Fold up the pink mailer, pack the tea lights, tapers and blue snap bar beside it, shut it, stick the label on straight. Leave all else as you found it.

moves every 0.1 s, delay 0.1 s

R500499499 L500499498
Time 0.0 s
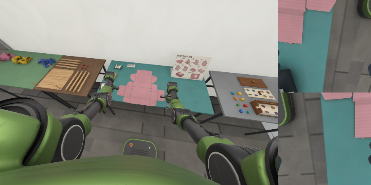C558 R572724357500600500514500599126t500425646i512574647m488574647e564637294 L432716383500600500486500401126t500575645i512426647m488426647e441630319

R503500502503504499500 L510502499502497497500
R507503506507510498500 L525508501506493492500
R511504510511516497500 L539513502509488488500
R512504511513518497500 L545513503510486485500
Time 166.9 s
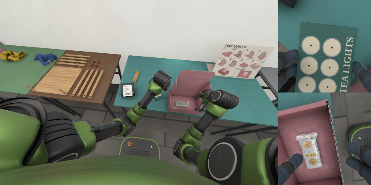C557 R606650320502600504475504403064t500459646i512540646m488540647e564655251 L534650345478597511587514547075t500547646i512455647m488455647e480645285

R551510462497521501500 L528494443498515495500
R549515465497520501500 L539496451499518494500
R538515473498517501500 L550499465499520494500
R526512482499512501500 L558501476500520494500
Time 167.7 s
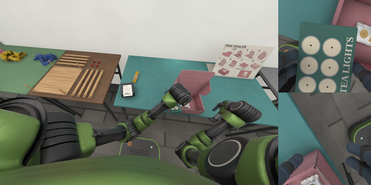C557 R629656304500600500446500416064t500459646i512540646m488540647e567655248 L566650322494598516600504508075t500547646i512455647m488455647e487644277

L562510513505513496500
L559512518505512497500
L548515523505509498500
L534520527504507498500
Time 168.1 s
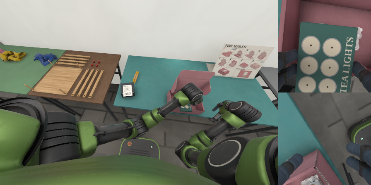C557 R629656304500600500446500416064t500459646i512540646m488540647e567655248 L587654327500598521600501493075t500547646i512455647m488455647e498637280

L519527527
L508533524
L502536517
L499536511
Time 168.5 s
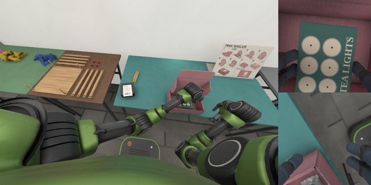C557 R628656304500600500446500416064t500459646i512540646m488540647e567655248 L595664335502597524599501488075t500547646i512455647m488455647e502632284

L499531505
L499524502
L499516500
L499510500t500493500i500505500m500506500
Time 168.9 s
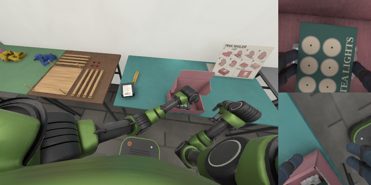C557 R629656304500600500446500416064t500459646i512540646m488540647e567655248 L595675337503597524599500488075t500547646i512455647m488455647e501633285

L499505500t500498500i500502500m500502500
Lt500501500i500499500m500499500
Lt500502500i500498500m500498500
Lt500503500i500496500m500497500
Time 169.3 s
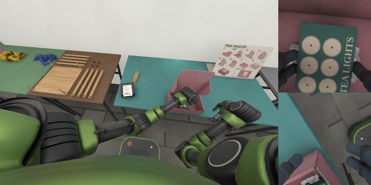C557 R629656304500600500446500416064t500459646i512540646m488540647e567655248 L595677338503597524599500488077t500548646i512454647m488454647e500633285

Lt500504500i500495500m500496500
Lt500507500i500493500m500492500
Lt500505500m500494500
hold
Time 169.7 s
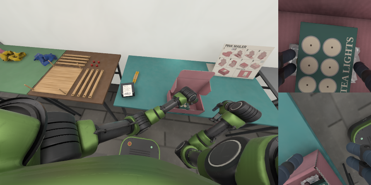C557 R629656304500600500446500416064t500459646i512540646m488540647e567655248 L595677338503597524599500488088t500554646i512448647m488448647e500633285

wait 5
L498499499
hold
hold
hold
L499486498
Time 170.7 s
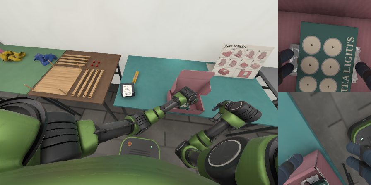C557 R629656304500600500446500416064t500459646i512540646m488540647e567655248 L595677338503597524599500488092t500555646i512446647m488446647e500633285

L499472497
L498457492
L497452487
L493455480501501501500
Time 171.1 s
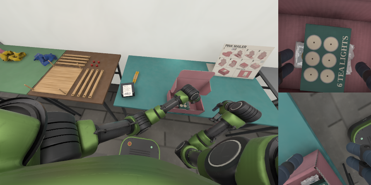C557 R629656304500600500446500416064t500459646i512540646m488540647e567655248 L594667336503597524599500488092t500555646i512446647m488446647e501633285

L489462475503503502500t500499500
L479474477508506505500
L470483483512509507500
L464489489515512509500t500496500i500503500m500503500
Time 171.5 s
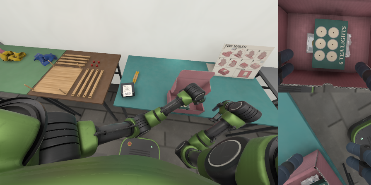C557 R628656304500600500446500416064t500459646i512540646m488540647e567655248 L590655329501596529599503484091t500555646i512446647m488446647e500634282

L461491492516513509500t500499500i500501500m500501500
L460490494516514510500t500497500i500502500m500502500
L459489495516514510500t500499500i500500499m500500499
L459487496516514510500t500501500i500501500m500501500
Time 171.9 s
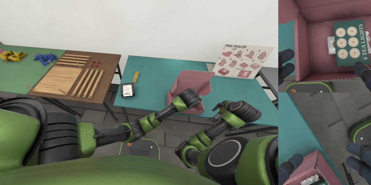C557 R629656304500600500446500416064t500459646i512540646m488540647e567655248 L577652327498588547594518471088t500552646i512448647m488448647e493641276

L459486496515515510500t500499500
L460486497515515510500t500501500
L461485497515515510500t500499500i500501500m500501500
L463485498514515510500
